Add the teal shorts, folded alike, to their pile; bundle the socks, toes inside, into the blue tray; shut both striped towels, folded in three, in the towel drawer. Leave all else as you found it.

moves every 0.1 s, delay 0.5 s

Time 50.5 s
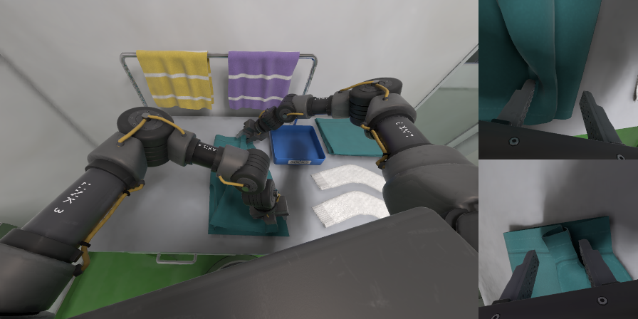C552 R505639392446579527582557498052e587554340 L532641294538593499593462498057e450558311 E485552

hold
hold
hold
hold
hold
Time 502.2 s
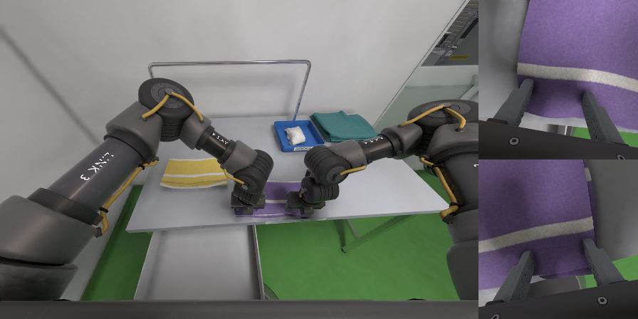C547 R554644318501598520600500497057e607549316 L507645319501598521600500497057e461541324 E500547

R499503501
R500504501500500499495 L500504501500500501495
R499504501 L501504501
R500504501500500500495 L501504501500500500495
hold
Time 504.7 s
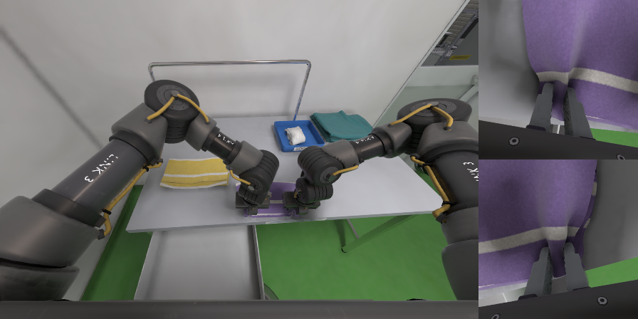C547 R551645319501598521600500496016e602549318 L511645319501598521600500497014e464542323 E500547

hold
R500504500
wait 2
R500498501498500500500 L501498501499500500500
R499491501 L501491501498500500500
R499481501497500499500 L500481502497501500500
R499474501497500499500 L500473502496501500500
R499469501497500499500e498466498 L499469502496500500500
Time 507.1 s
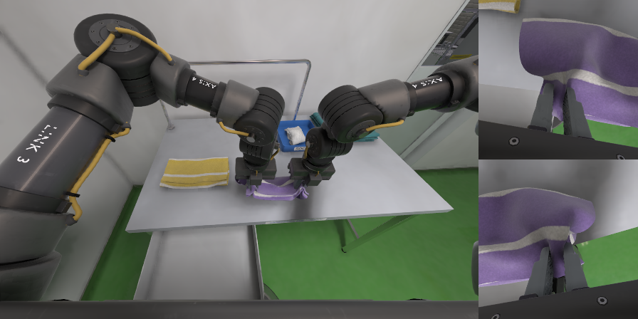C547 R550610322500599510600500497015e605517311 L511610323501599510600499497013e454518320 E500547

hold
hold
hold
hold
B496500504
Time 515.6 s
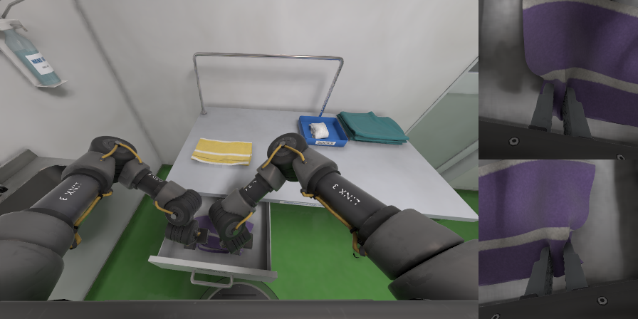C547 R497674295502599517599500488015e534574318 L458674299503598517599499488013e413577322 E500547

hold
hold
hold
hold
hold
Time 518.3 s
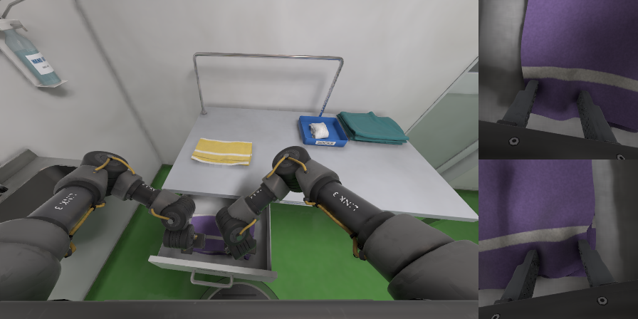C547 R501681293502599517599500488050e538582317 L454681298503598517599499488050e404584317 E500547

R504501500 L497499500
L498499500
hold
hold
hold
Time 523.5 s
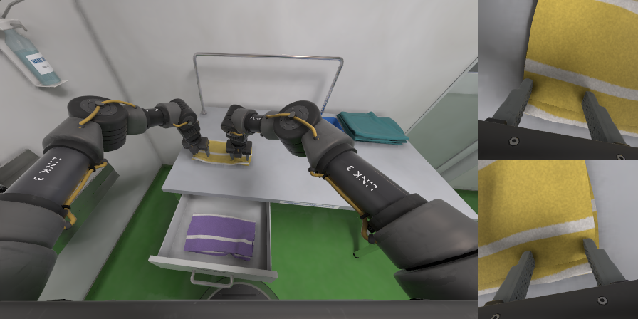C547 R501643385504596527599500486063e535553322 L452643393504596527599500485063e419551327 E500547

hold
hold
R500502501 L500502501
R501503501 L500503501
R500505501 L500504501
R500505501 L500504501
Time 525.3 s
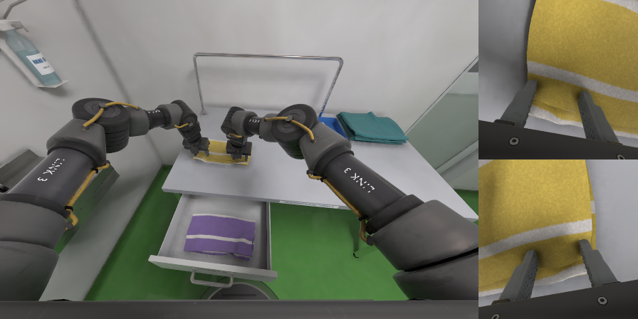C547 R501644386504596527599500485053e534555322 L452644394504596527599500485053e419553328 E500547

R499506501500500500500 L502506500499500500500
R499505501500500500495 L501506501499500500494
hold
R500506501499500499495 L500506501500500500495
R499506501 L501506501
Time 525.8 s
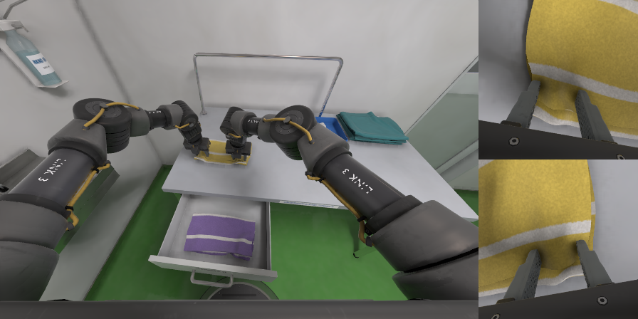C547 R500644386504596527599500485042e532555322 L453644394504596528599500485042e420553328 E500547

R499506501499500499494 L501507500500500501495
hold
R501506501500500500494 L501507500499500501494
R500506501
R500506501499500500494 L500507501499500500494
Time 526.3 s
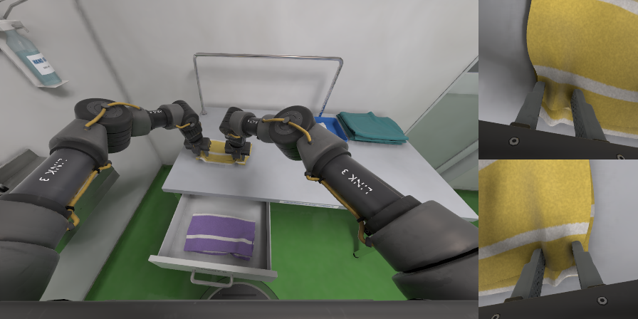C547 R500644386504596528599500485035e532555322 L454644394505596528599500485034e420553328 E500547

L501507500
R501506501499500499493 L500507500499500500493
R500506501 L501507500
R500507501500500499491 L501507501499500501492
hold
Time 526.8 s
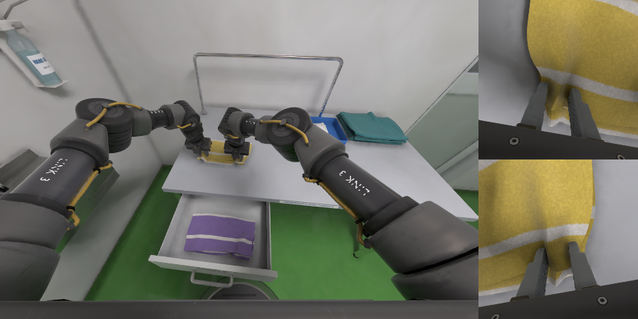C547 R499644386504596528599500485027e531556321 L455644394504596528599500485026e421553328 E500547

R500507501499500500491 L500507501500500500491
R499506501499500500491 L501507500500500500491
R498506501499500500492 L501507500499500500493
R498507501499500500492 L502507500499501501493
R499507501499500500492 L501507500499501501493
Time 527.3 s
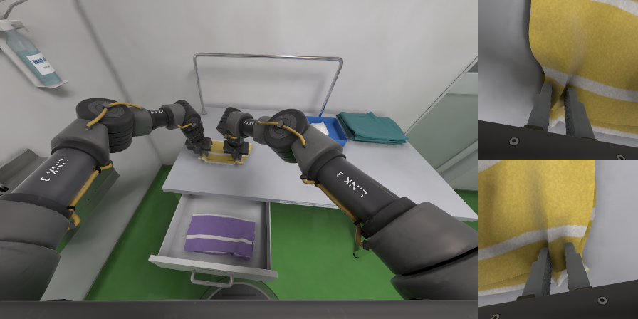C547 R498644387504596528599500485018e529556321 L456644394504596528599500485017e422553328 E500547

hold
hold
R500506500
hold
hold
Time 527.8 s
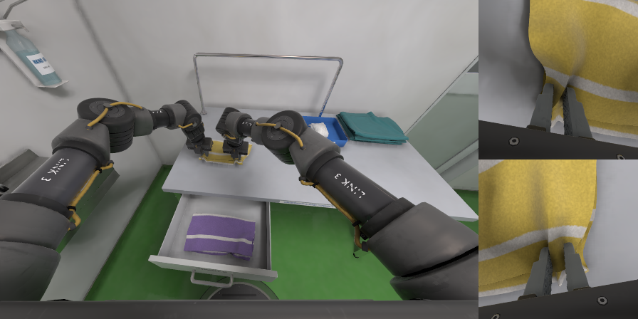C547 R497644387504596528599500485016e528557320 L456644394504596528599500486014e422553328 E500547

hold
R499498500 L500499500
R499488499499499500500 L500490499499500500500
R499476497e510481505 L500478496
R500466493499499500500 L500468492499500500500
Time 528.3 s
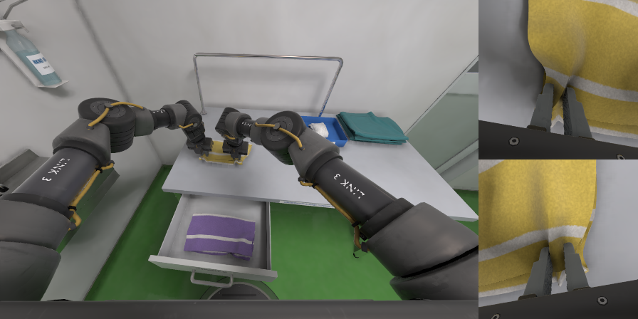C547 R497644387504596528599500485016e527557320 L457644394504596528599500485013e422553328 E500547

R500462485498499500500 L500461485498500500500
R501461479497499500500 L501462479497500500500
R502465473497500500500 L500465473497500501500
R503470470497500500500 L501471469497500501500
R503480467496500500500e522475502 L501479467496499501500
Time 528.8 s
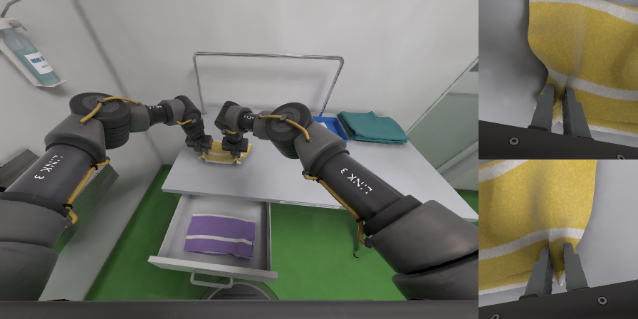C547 R497636385504596527599500486015e531550320 L457637391504596527599500485012e420547327 E500547

R503487466496499500500e518480501 L501486466496499501500
R503493464496499500500e516484501 L501492464496500501500
R503495463496500500500e515485500 L501495462496500500500
R503496460496500500500e512484499 L502496460496500500500
R504497458496500500500e511484498 L502496458496500501500e492487495
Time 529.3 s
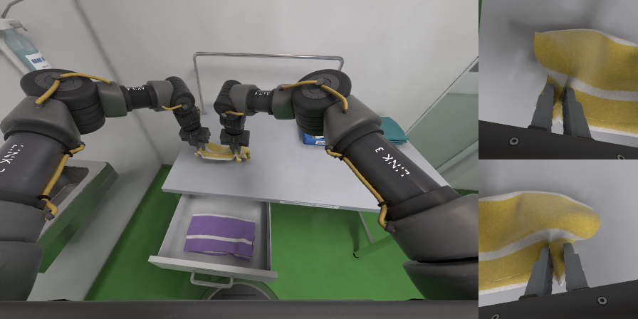C547 R497621372503597523599500486015e543535323 L457621379503597523599500486012e411535325 E500547

R504497456496500500500 L503496456496500501500e494481494
R505498456495500500500 L502498455496499501500e495485495
R504499456495499500500e507493499 L502499456496499501500
R503501457495499500500e503488497 L501500457496500501500
R502502456496500500500e500489497 L501501456496500500500e497494497
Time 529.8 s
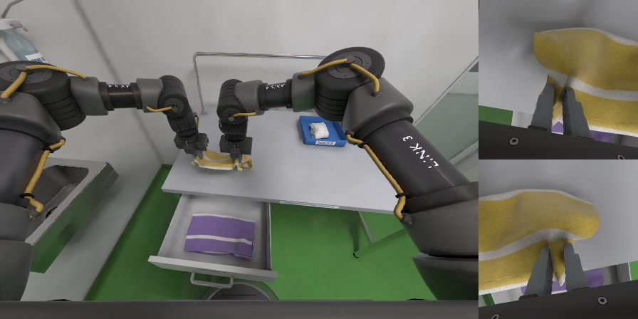C547 R498618354502598518599500487015e550527323 L458618361503598517599500486012e405531322 E500547

R503503454495500499500e499494498 L501502454495500500500e501488497
R503505453495499499500e499501500 L501505453495500501500e503490499
R503508454495499500500e497505501 L501507453495500501500e505496500
R502510458495500500500 L501510457495500501500
R502513464495500500500 L500512464496499501500
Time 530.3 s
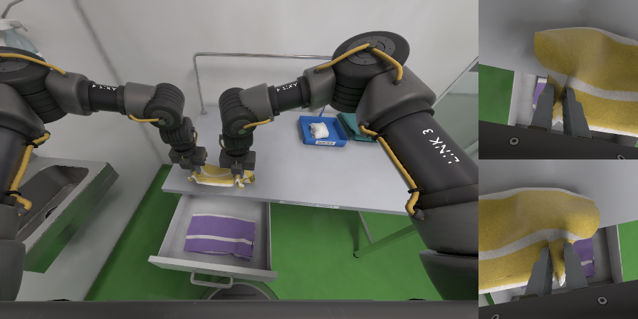C547 R499617333501599512599501487015e553522322 L459618340502599512599500487012e402526320 E500547

R502519472 L500519472497500501500
R502526479 L500526479498500500500
R502535486 L500535486
R501540491 L500540491500500500500
R500542496501500499500 L500542496502500500500
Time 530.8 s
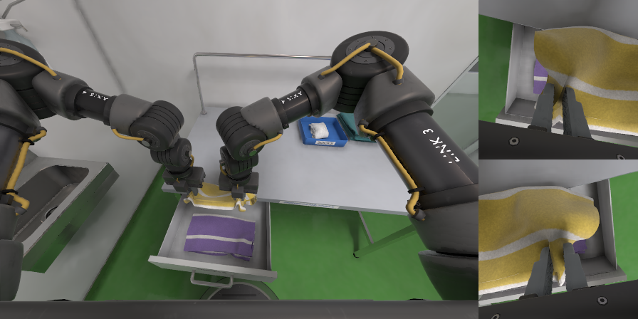C547 R499620315500600505599500488015e552523322 L459621320501600505599500487012e403524320 E500547

R501540498502499499500 L500540498
R501533499503499499500 L499532499502500500500
R501524499 L499524499502500500500
R500513500501500500500 L500513500
R501505500
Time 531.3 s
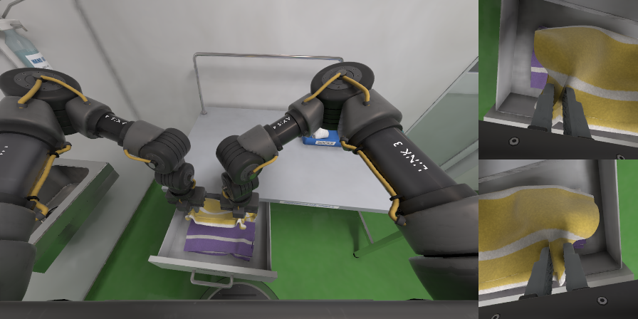C547 R500635306500600503599500488015e549535324 L459635312501600503599499488012e406536323 E500547

hold
hold
hold
hold
L499500500
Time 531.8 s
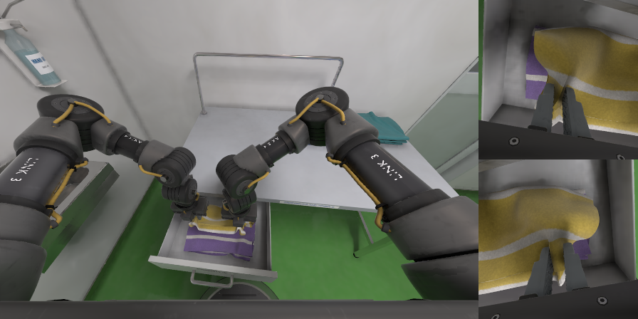C547 R499647306501600506599500488015e546547325 L459647312502600506599499488012e408549325 E500547

hold
hold
hold
hold
hold
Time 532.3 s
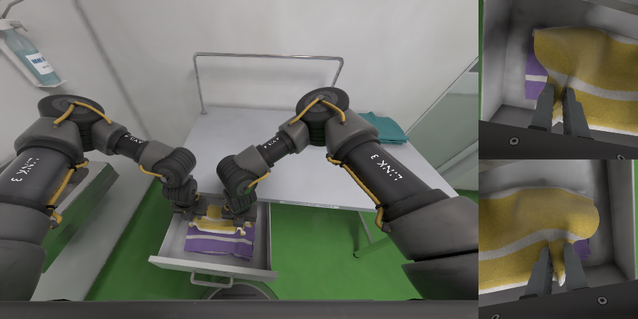C547 R500647306501600506599500488015e546547325 L459647312502600506599499488012e408549325 E500547

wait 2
R500504500501500499500 L500503500501500501500
R500508500503500499500 L500507500503500501500
R500512500504500499500 L499512500504500500500
R500514500505500500500 L499514499505500500500
R499515499505500499500 L499514499505500500500
R499515497504500499500 L500514497505501500500
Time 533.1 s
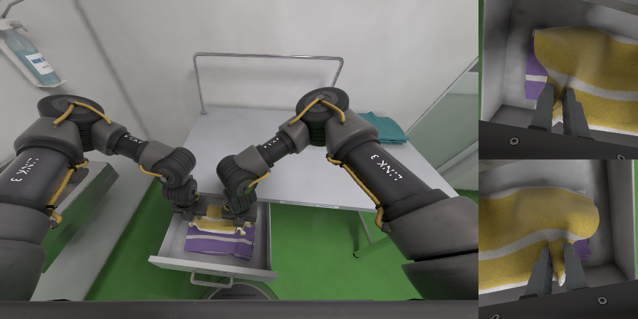C547 R499647306501600507599500488015e546547325 L459648312501600507599499488012e408549325 E500547

R500514494504500499500 L499513494504500500500
R500513491503500500500 L499512490503500500500
R499512488503500500500 L499512489503500500500
R500511488503500499500 L499512488503500500500
R499512488503500499500 L498512488
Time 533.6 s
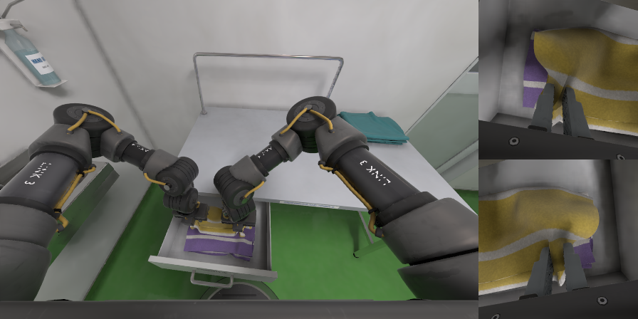C547 R499653306502599513599500488015e542551324 L459653312501599513599500488012e409554325 E500547

R499513489 L498513489502500500500
R499514490 L498514491
R500513491501500500500 L499514491
R500514492 L499514492501500500500
R500514492 L499514492
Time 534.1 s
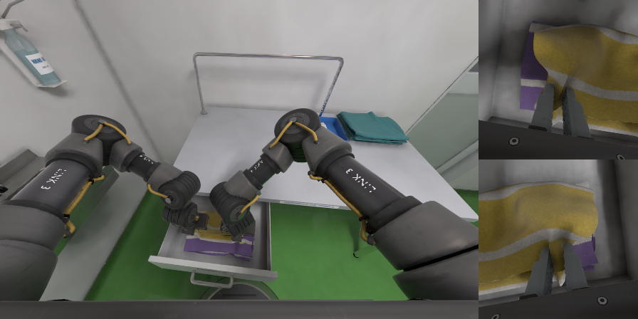C547 R499660301503598519599500487015e534559321 L458660307502598519599500488012e413563325 E500547

R500515493501500500500 L499515493
R500515493e500522495 L499515493
R500516495e505525496 L499516495
R500515497e506523496 L499515496
R501513499 L499513498
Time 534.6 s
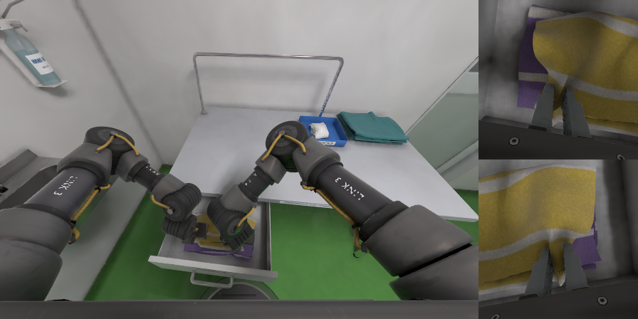C547 R498667297502598520599500487015e531564320 L458667303502598520599500488012e413570324 E500547

R501509499 L499509499
R500505499 L500505500
hold
hold
hold
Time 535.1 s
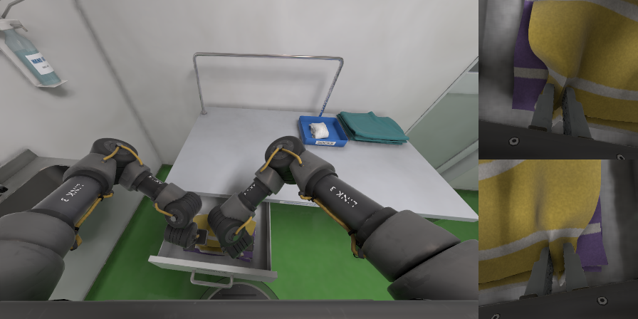C547 R498675294502598521599500487015e532575317 L457675300502598520599500488012e412578321 E500547

L499500500
hold
R501501500 L499501500
hold
L500502500
hold
R501501499500500499510 L499501500501500501510
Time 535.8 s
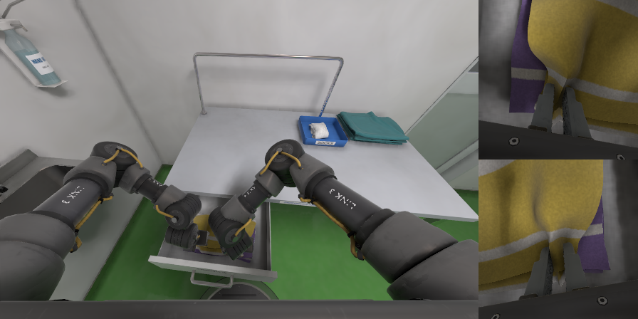C547 R498676294502598521599500487015e532576317 L457676300502598520599500488012e412579321 E500547

R502501499500500499505 L497500501501500501507
R504501499500499500511 L496500501500501500513
R504500500 L496500501
R504500500499500500511 L497500500500500500512
R504500500 L497501500
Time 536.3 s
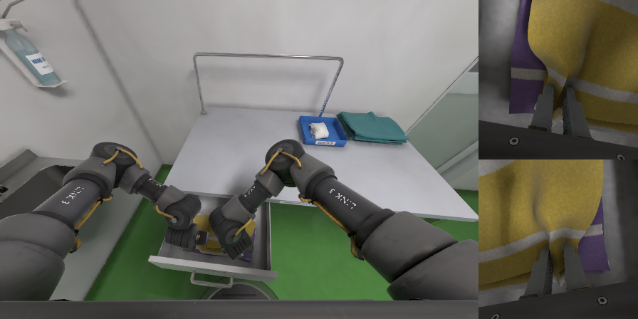C547 R498676295502598521599500487015e532576317 L457676300502598520599500488012e412580321 E500547

R504500499500500500506 L497501501500500500506
R504501499 L496501501
R503501499500500500506 L496501501500500500506
R504502500 L496501500
R504501500500500500506 L497502501500500500506
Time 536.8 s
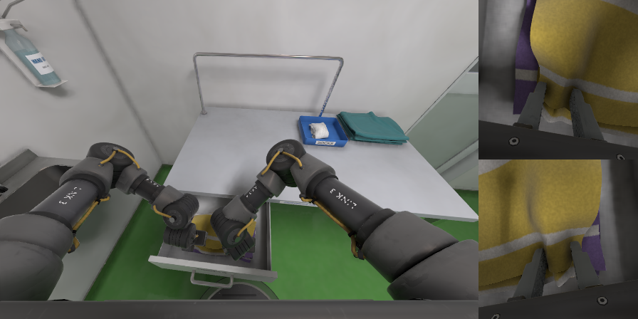C547 R500676294503598521599500488032e534577317 L456676301502598521599500487032e410580320 E500547

R504501500 L497502501
R504501500500500500506 L496501501500500500506
R504502500 L496501500
R504502500500500500506 L496501500500500500506
R504501500 L496501501
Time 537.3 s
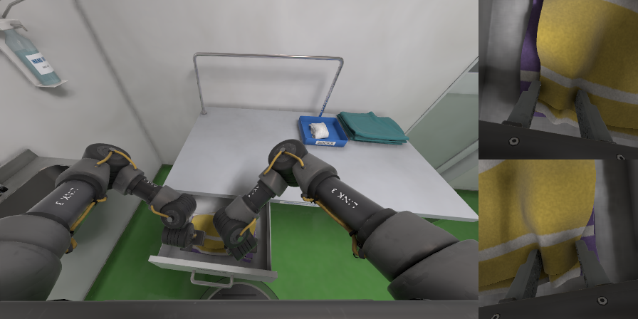C547 R502677294503598521599500488050e535577318 L454677301502598521599501487049e407580319 E500547

R504501500500500500504 L496501501500500500504
R503501500 L497502501
R502502500 L498502500
hold
R501501500
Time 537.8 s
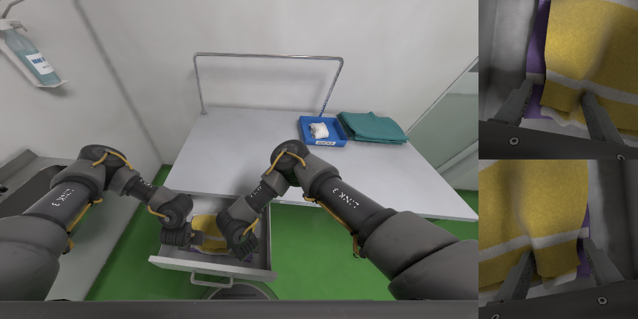C547 R503677294502598521599500488062e537577318 L452677301502598521599500487062e404580318 E500547

hold
hold
R501494500 L499494500
R501487501499500499500 L499486501499499501500
R501479502498500499500 L499478502498499501500
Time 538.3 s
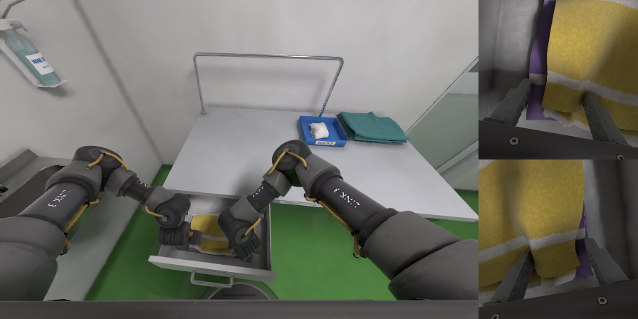C547 R504678294502598521599500488066e538578318 L451678301503598521599500487066e402580318 E500547

R501474504497500500500 L500473504497499500500
R502472507496500500500 L499471507496499500500
R502472510496500500500 L499472511496500501500
R503474514495500500500 L500473515495500501500
R503475517495500501500 L501475518495500501500
R504480517496500501500 L501480517
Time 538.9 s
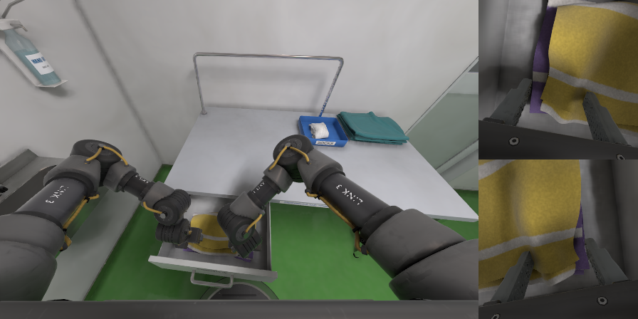C547 R505670295503598519599500488066e539572320 L451670302502598519599500488066e403574320 E500547

R503485513 L500486513498500500500
R502492507499500500500 L500493507
L500497503499500500500
hold
hold
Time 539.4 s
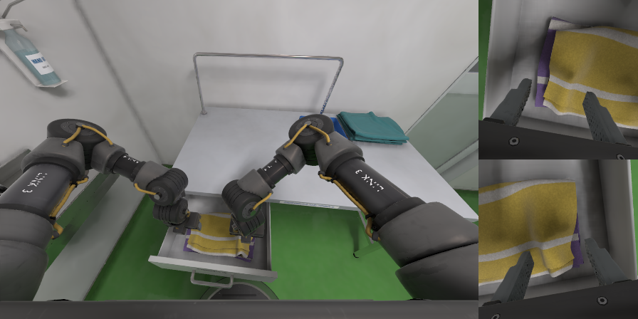C547 R506658301502599511599500488066e548560324 L451658309501599512599501489066e401560322 E500547

hold
hold
R497502498500500500494 L501502497500500500494
R494504495500500500483 L503504494500500500483
R491506493 L506506491e511506503
